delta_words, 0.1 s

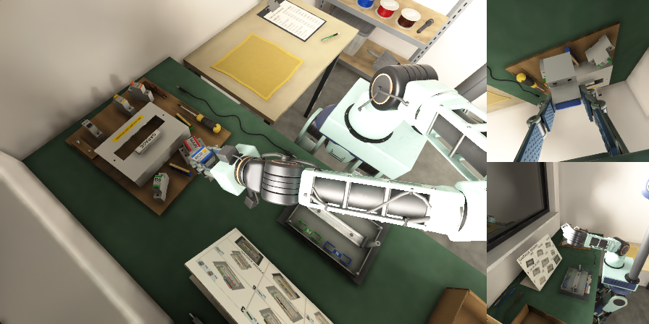R -71 562 269, -57 68 47, -66 -3 -75, 45. Base. Camera 755, 5 91 42, 100 -6 0

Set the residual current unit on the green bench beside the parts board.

R right 6 down 36 near 2 tipaway 2 cw 1 tipleft 1 close 9 B500500500
